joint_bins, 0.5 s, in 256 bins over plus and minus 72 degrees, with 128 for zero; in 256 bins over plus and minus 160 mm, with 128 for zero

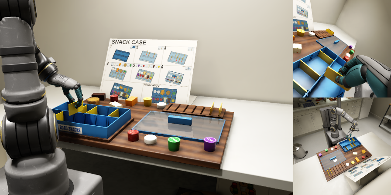R joints -38 -2 4 123 -38 83 149, 346 88 112, 23 -7 -97, 1 -100 7, 0, tips 13 34 104, 18 44 105, 4 44 105. Torso joints 492. Base. Camera -365 -441 406, 88 35 -31, 36 -93 -2

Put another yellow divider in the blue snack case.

128 132 128 127 128 129 129 0 128 128 128 128 128 128 128 128 128 128 128 128 128
